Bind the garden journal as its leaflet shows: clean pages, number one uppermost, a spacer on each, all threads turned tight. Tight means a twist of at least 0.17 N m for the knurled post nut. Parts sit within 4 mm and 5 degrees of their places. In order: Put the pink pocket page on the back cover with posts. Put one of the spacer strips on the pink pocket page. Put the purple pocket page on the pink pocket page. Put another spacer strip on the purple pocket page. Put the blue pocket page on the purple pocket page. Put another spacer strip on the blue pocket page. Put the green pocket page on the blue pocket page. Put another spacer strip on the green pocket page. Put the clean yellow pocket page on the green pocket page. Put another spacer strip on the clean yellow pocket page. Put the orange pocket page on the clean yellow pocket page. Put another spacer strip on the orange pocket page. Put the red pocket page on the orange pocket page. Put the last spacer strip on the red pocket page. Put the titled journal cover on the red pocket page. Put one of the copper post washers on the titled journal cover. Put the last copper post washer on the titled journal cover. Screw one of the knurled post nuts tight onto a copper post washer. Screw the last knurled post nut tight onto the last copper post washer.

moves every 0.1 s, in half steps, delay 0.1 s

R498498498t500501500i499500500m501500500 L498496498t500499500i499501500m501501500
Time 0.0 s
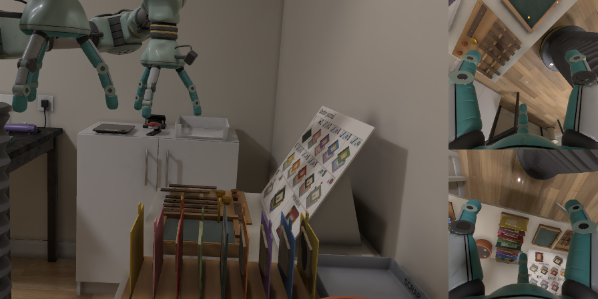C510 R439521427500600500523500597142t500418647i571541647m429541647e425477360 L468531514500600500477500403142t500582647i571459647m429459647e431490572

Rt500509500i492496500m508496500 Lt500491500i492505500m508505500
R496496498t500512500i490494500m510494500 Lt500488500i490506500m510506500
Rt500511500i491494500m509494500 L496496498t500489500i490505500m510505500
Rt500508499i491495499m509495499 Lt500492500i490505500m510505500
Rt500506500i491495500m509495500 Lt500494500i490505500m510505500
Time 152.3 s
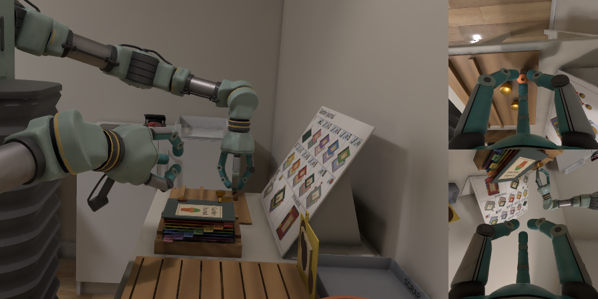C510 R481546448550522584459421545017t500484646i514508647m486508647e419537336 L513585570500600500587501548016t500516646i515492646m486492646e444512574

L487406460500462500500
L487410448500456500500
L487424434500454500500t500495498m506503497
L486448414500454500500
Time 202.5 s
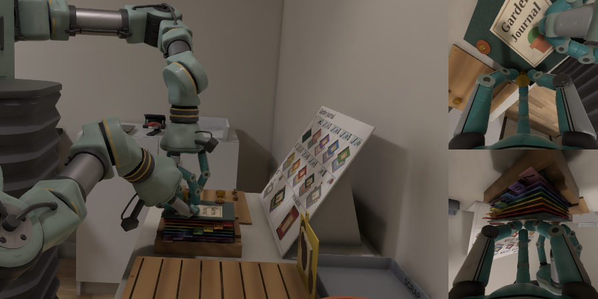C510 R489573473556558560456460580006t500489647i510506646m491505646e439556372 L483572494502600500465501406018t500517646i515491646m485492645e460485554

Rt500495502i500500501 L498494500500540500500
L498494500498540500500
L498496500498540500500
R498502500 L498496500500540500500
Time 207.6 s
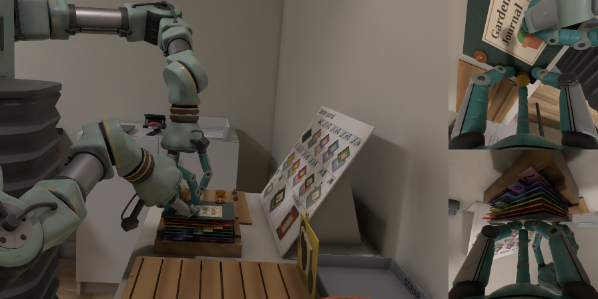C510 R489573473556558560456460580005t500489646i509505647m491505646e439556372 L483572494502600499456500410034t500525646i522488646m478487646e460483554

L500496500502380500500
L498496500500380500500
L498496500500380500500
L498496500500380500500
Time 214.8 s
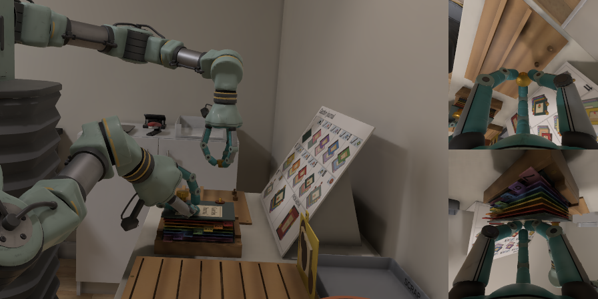C510 R489573473556558560456460580005t500489647i509505647m491505646e439556372 L503565553500600500540500592020t500518646i516491645m485491646e439496583

L499472368500456502500t500488494i486508492m515510491
L499490360500458500500
L501496360500458500500
L499498360500458500500
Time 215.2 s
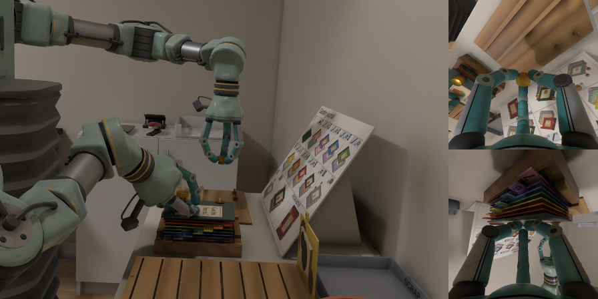C510 R489573473556558560456460580005t500489646i509505647m491505646e439556372 L503560530500600500515500599019t500518645i516491645m485491646e446495575

L499498360500458500500
L499498362500460500500
L499498370498462500500
L500506400498470500500
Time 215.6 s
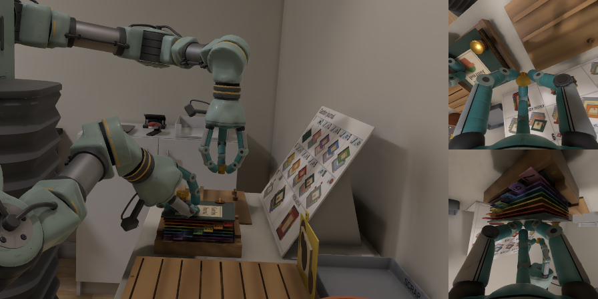C510 R489573473556558560456460580005t500489646i509505647m491505646e439556372 L503560506500600500490500600019t500518645i516491645m485491646e456498561

Rt500495501 L499512434498480500500t500490495i489507494m512508493
L499512466500490500500t500492497i492506496m509507495
L498508484
Rt500495502 L498502494500498498500
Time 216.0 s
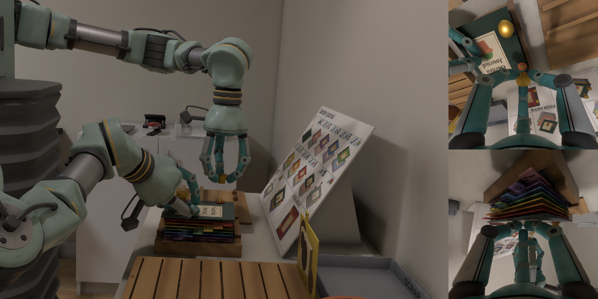C510 R489573473556558560456460580005t500489646i509505647m491505646e439556372 L503562495499600500479500598020t500518646i516491645m485491646e460501551

Ri501501500 Li491505496
hold
hold
Rt500496503
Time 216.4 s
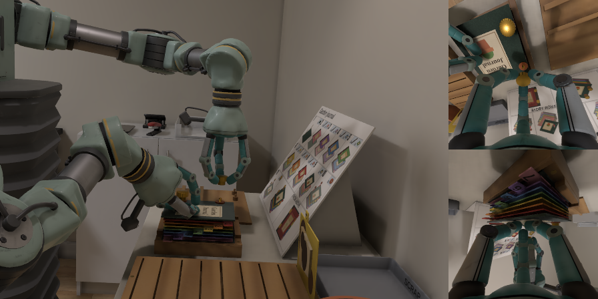C510 R489573473556558560456460580006t500489646i510506646m491505646e439556372 L503563494500600500478500598020t500518646i516491645m485491646e460502551

R498502500 Lt500492496i492505496m508506496
hold
Li493505496
Ri500499500
Li492505496m509506495
Rt500495502
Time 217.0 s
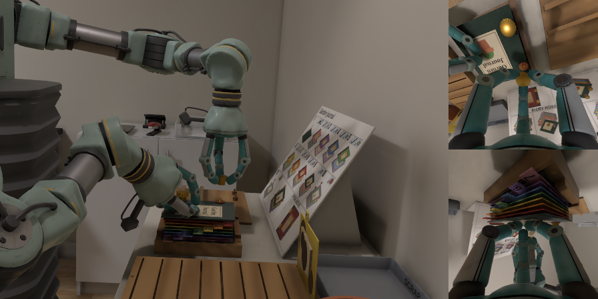C510 R489573473556558560456460580006t500490646i510506646m491505646e439556372 L503563494500600500478500598020t500518646i516491645m484491646e460502551

L498498500
Lm509507495e504486496
Lt500491496i491505496e504476498
L498498500e506470496
Rt500495502 L498512502500500502500e504490494
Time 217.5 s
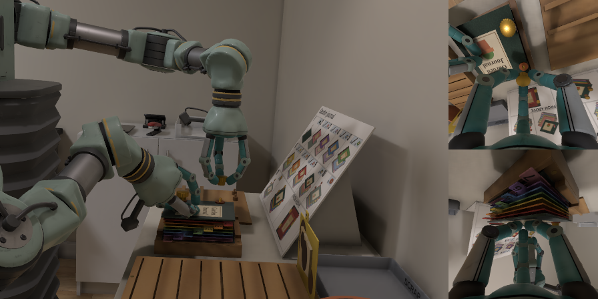C510 R489573473556558560456460580005t500489646i510505646m491505646e439556372 L503563494500600500478500598020t500518646i516491645m485491646e461500551

L498528502500500506500e504508488
L498536502
L498534500
L498526500
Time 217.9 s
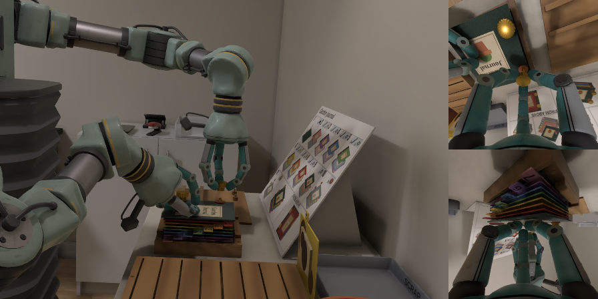C510 R489573473556558560456460580005t500489646i510505646m491505646e439556372 L503567495498600500478500598020t500518646i516491645m485491646e461499550

L498520500500504500500
L498510500500538500500
L498504500500580500500
L498498500500614500500e504484494
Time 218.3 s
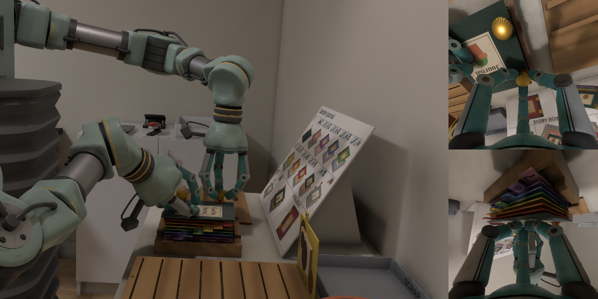C510 R489573473556558560456460580005t500489646i510505646m491505646e439556372 L503571495497600500483500599020t500518646i516491645m484491646e461502549

L498498500500626500500t500492496i493506496m510506495
L498498500500630500500t500491496i492507496m511506495
L496498500500630500500t500490495i490508494m513507494
L496498500500630500500t500488494i488509493m515508492
